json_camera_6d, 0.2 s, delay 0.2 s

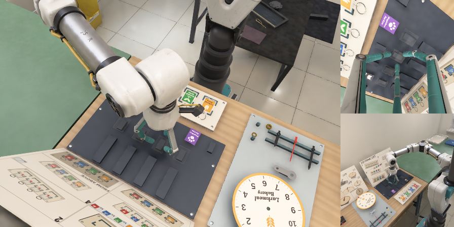R -25 77 661, -4 49 87, -48 75 -45, 39, tips 0 -27 199, 22 13 199, -22 13 199. Camera 644, 4 -50 -87
{"arm": {"position": [-0.025, 0.077, 0.661], "rotation": [0.877, 0.434, -0.206, -0.479, 0.753, -0.451], "gripper": 0.039, "thumb": [0.000, -0.027, 0.199], "index": [0.022, 0.013, 0.199], "middle": [-0.022, 0.013, 0.199]}}

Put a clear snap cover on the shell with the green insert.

{"arm": {"position": [-0.026, 0.083, 0.671], "rotation": [0.877, 0.435, -0.206, -0.479, 0.753, -0.452], "gripper": 0.042, "thumb": [0.000, -0.028, 0.200], "index": [0.023, 0.013, 0.199], "middle": [-0.023, 0.014, 0.199]}}
